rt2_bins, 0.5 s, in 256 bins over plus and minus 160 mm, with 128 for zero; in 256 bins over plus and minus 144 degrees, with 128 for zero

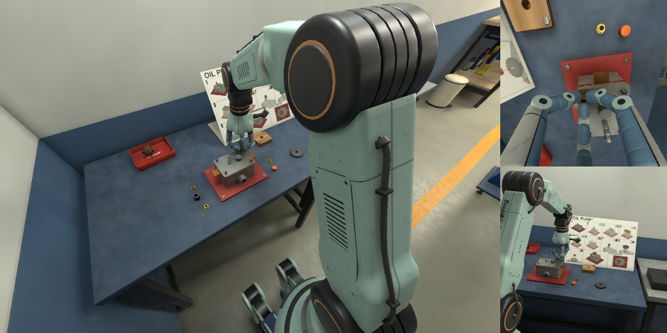R 474 -72 97, 1 1 -100, -79 61 0, 9, tips 0 -13 145, 11 6 145, -10 6 145. Camera 46 168 554, 55 -36 -76, -55 -84 0

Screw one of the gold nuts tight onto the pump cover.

0 128 128 128 128 129 73 255 128 128 128 127 129 128 128 128 128
